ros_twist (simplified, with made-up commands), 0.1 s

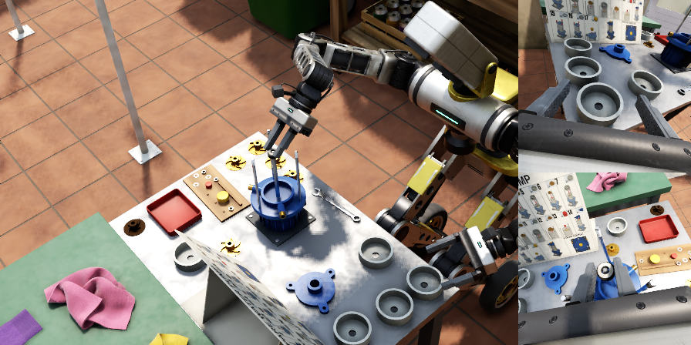R 588 -153 265, 75 1 -67, 1 -100 0, 27. L 443 273 73, 82 -47 -33, -50 -87 0, 100. Base. Camera 1283 850 1438, -38 -59 -71, -78 62 -10

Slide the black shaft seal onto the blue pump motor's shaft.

right_twist: {linear: {x: 0.000, y: 0.000, z: -0.032}, angular: {x: 0.00, y: 0.00, z: 0.00}}
right_gripper: {position: 0.021}
left_twist: {linear: {x: 0.016, y: -0.011, z: -0.035}, angular: {x: 0.00, y: 0.00, z: 0.00}}
left_gripper: {position: 0.100}
cmd_vel: {linear: {x: 0.000, y: 0.000}, angular: {z: 0.00}}
